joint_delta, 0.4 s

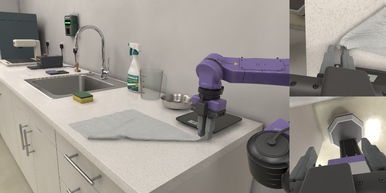R joints 132 7 95 82 84 130 -145, 353 63 1061, 0 0 -100, 0 -100 0, 94. L joints 121 -20 -111 138 82 -107 92, 149 467 930, 0 0 -100, 0 100 0, 17. Torso joints 564. Camera -431 117 1238, 64 71 -28, 75 -66 3

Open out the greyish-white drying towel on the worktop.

L500500500499500500501544
